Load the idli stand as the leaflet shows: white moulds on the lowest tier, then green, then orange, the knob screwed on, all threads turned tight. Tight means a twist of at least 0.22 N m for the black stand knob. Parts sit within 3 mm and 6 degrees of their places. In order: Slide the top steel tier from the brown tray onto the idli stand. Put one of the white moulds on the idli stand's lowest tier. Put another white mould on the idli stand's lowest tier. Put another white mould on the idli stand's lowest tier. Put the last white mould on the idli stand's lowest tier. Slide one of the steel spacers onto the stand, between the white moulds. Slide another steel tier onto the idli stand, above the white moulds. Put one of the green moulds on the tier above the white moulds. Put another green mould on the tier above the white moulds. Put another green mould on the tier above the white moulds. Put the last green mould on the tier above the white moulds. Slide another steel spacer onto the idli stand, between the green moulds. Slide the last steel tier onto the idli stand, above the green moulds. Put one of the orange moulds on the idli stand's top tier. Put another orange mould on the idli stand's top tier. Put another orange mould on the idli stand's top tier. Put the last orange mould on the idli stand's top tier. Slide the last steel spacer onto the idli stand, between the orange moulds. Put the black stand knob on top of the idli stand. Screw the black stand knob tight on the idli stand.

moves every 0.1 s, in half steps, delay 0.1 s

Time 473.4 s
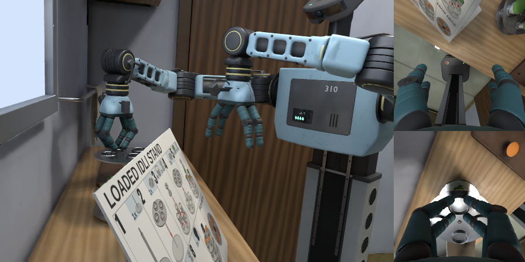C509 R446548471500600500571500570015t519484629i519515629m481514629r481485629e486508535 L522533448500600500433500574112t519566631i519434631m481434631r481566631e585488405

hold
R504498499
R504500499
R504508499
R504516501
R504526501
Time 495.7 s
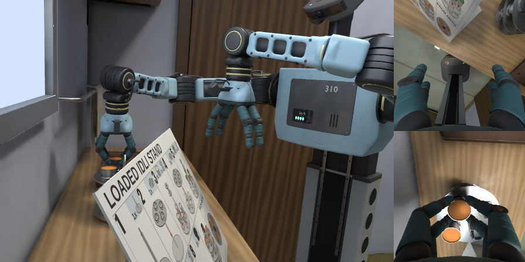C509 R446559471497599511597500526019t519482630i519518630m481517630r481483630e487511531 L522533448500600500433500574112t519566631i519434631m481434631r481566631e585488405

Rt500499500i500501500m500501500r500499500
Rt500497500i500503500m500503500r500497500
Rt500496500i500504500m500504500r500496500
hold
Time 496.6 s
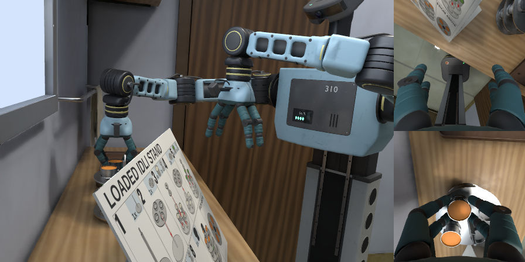C509 R446561471497599510597500526033t519476631i519525631m481524631r481476631e487512531 L522533448500600500433500574112t519566631i519434631m481434631r481566631e585488405

Rt500499500r500499500
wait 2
R504476501
R503454503
R500448519498504499500
R497458539498506499500
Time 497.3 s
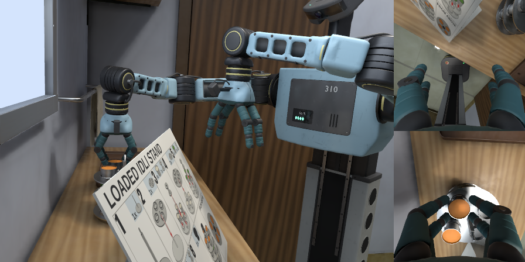C509 R446556472497599510597500526033t519475631i519525631m481524631r481475631e487510532 L522533448500600500433500574112t519566631i519434631m481434631r481566631e585488405

R490478575498508499500
R485492607498510499500
R486506629498512499500
R489514634498512499500
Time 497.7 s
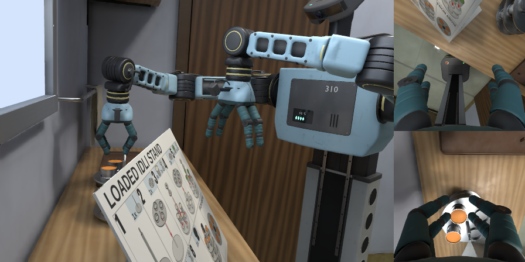C509 R443553485498600509598500521033t519475631i519525631m481524631r481475631e487510547 L522533448500600500433500574112t519566631i519434631m481434631r481566631e585488405

R494522631498510499500
R498526631498510499500
R503528630498510499500
R504530631496512499500
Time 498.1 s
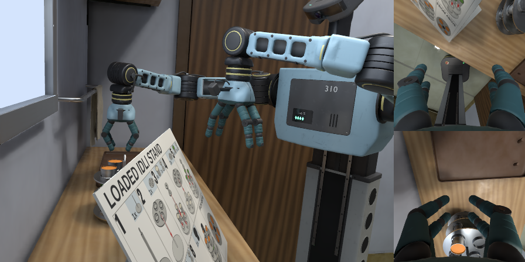C509 R442557509498600507599501514033t519475631i519525631m481524631r481475631e493510566 L522533448500600500433500574112t519566631i519434631m481434631r481566631e585488405

R509532630497512497500
R513534630499512497500
R518534628498512499500
R523534627498512499500
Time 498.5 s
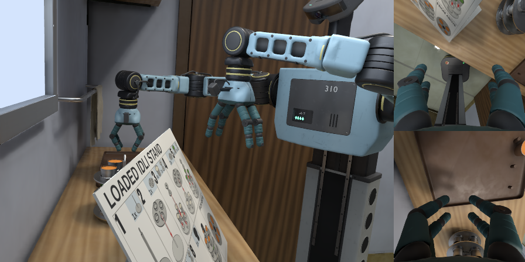C509 R443562529499600505600500508033t519475631i519525631m481524631r481475631e500508578 L522533448500600500433500574112t519566631i519434631m481434631r481566631e585488405

R527532628498512499500
R529532627498512499500e562478558
R532530626497512501500
R534532625496512501500
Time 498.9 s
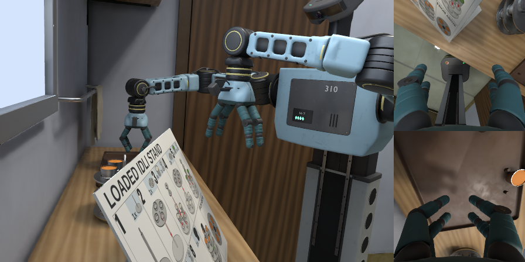C509 R447569554500600504600500500033t519475631i519525631m481524631r481475631e514502592 L522533448500600500433500574112t519566631i519434631m481434631r481566631e585488405

R540530627496512499500
R543528625498512499500
R543524619497512501500
R542522608497512501500
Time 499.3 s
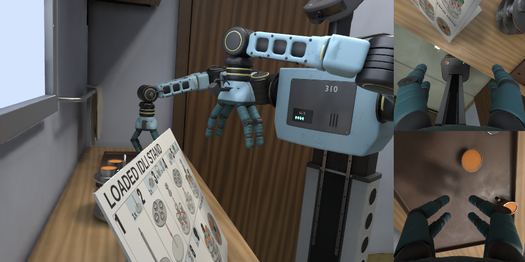C509 R454575576500600501600500493033t519475631i519525631m481524631r481475631e525498599 L522533448500600500433500574112t519566631i519434631m481434631r481566631e585488405

R533518586497510501500
R525514560500508500500
R514508533e511502504
Re504504501
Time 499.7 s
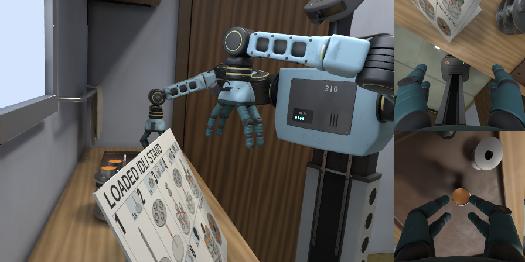C509 R458578590500600500599500487033t519475631i519525631m481524631r481475631e530496601 L522533448500600500433500574112t519566631i519434631m481434631r481566631e585488405

hold
hold
hold
R504516499
R504532499t500504501i500495500m500494500r500505500
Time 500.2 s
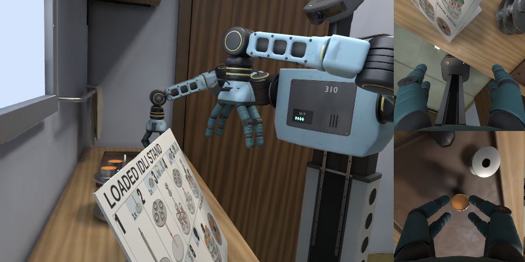C509 R459579592500600500599500487033t519475631i519525631m481524631r481475631e530496601 L522533448500600500433500574112t519566631i519434631m481434631r481566631e585488405

R504540499
R504534499t500505500i500494500r500505500
R503522499t500506500i500495500m500495500r500505500
Rt500503499i500495499m500495499r500505499
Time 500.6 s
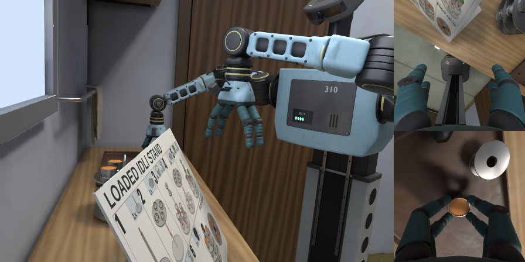C509 R459585592500600500599500487025t519479631i519521631m481520631r481479631e529497600 L522533448500600500433500574112t519566631i519434631m481434631r481566631e585488405

Rt500506497i500490496m500490496r500510496
Rt499509496i500485494m500485494r500515494
hold
hold
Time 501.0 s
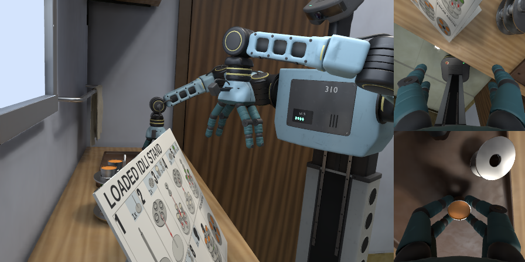C509 R459586591500600500599500487018t519483630i519517630m481516630r481483630e528498600 L522533448500600500433500574112t519566631i519434631m481434631r481566631e585488405

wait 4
R503482499
R502466494
R495460473
R490464445e492504497
